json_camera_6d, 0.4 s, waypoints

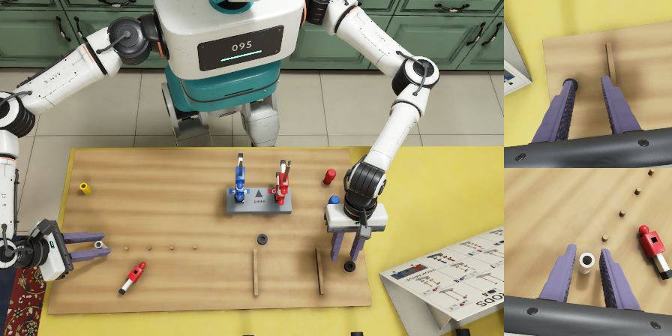R -386 196 1049, 50 7 86, 49 80 -35, 33. L 227 215 1012, -3 73 68, -100 1 -6, 38. Base. Camera 1103, 5 -43 -90
{"right": {"position": [-0.386, 0.196, 1.049], "rotation": [0.716, -0.596, -0.364, 0.487, 0.799, -0.352], "gripper": 0.033}, "left": {"position": [0.227, 0.215, 1.012], "rotation": [0.055, 0.682, -0.730, -0.998, 0.015, -0.061], "gripper": 0.038}, "base": [0.000, 0.000, 0.000]}

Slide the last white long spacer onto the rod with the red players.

{"right": {"position": [-0.387, 0.202, 1.061], "rotation": [0.717, -0.596, -0.361, 0.486, 0.799, -0.354], "gripper": 0.034}, "left": {"position": [0.227, 0.215, 1.013], "rotation": [0.055, 0.681, -0.730, -0.998, 0.015, -0.061], "gripper": 0.038}, "base": [0.000, 0.000, 0.000]}
